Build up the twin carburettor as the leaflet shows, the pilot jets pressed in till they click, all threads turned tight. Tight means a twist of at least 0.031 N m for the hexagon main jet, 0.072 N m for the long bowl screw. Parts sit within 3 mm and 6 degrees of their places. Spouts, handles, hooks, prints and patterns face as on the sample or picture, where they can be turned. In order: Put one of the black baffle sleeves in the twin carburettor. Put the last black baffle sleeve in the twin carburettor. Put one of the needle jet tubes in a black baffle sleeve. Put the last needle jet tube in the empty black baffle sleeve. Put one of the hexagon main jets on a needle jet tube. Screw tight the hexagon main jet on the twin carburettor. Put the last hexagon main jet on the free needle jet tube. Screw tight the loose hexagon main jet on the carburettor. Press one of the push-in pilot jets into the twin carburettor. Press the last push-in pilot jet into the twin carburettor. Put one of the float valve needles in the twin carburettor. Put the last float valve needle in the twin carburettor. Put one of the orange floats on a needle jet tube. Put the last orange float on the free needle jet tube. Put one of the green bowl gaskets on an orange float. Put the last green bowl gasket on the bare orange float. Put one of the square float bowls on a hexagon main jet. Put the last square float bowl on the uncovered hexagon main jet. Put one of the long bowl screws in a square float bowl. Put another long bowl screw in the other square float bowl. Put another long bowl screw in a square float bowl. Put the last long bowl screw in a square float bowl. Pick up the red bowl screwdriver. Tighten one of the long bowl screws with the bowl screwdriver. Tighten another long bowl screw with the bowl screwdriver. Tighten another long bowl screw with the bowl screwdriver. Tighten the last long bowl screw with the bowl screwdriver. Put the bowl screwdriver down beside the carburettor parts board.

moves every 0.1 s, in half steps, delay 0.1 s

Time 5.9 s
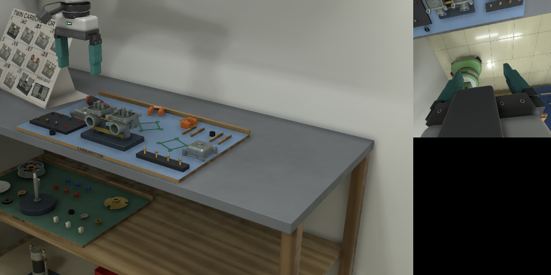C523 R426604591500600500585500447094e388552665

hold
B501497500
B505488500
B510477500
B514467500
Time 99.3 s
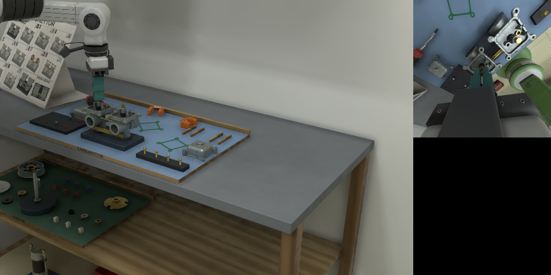C523 R426644652500600500513500401008e344577663

R500500500500616500500e506472509
R498500500500616502500e505494503
R498500500500614500500
R498500500500614500500e500498500
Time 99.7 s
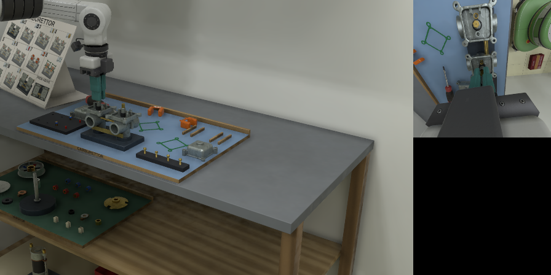C523 R426644652500600500435500424008e345573664

R500500502500614500500e500500500
R500500502500614500500e501514496
R500500502502614500500
R500500502500614500500e498504500
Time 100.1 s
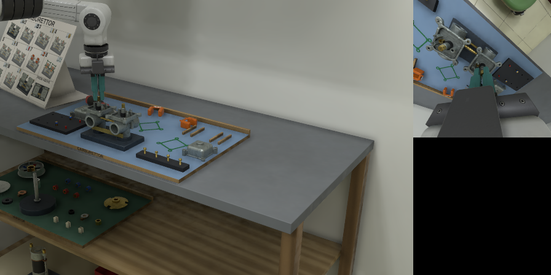C523 R425644652500600500400500507008e345573664

R500500502500614500500e496502499
R500500502500614498500e498494500
R500500500502614500500e503488505
R500500500500592500507e502500500
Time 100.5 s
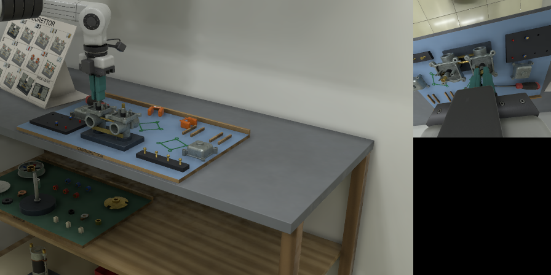C523 R425644652500600500437500577008e345572664

R500498500500546500500
R500498500500488500500
R500498500500432500500
R500500500500396500500
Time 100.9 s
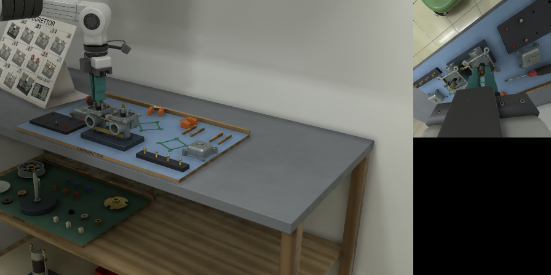C523 R425644652500600500429500571015e344575664

R500500500500382500500
R500500500502382500500
R500500500500382500500
R500500500500382500500
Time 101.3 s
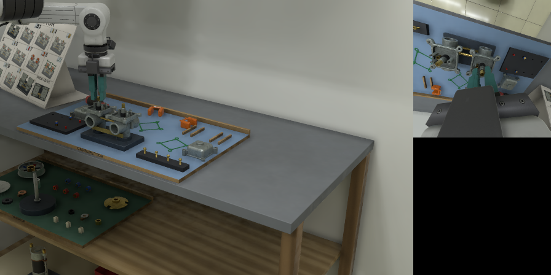C523 R425644652500600500402500482015e343585660

R500500500500380502500
R500500500500380502500
R500500500502382500500
R500498498502382500500
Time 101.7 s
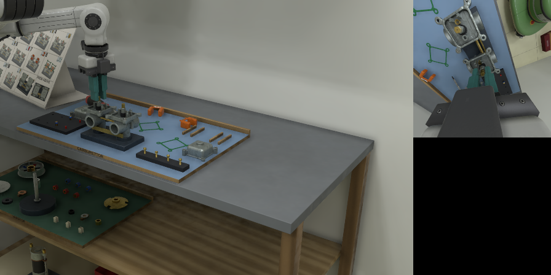C523 R425644652500600500450500414015e343596655

R500498500500382500500
R500500500500384500500
R500500500500388500500
R500500498500390500500e510530484
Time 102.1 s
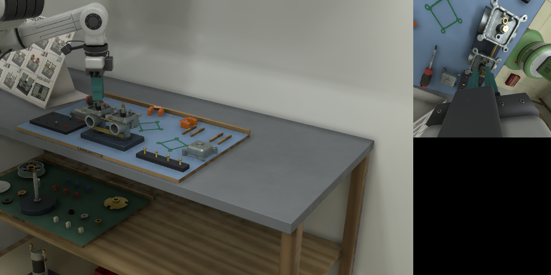C523 R425644652500600500521500402015e346608649

R500500498500392500500e502506498
R500500500500392502500e501496504
R500500500500392500500e502496502
R500500500500392500500e498494502
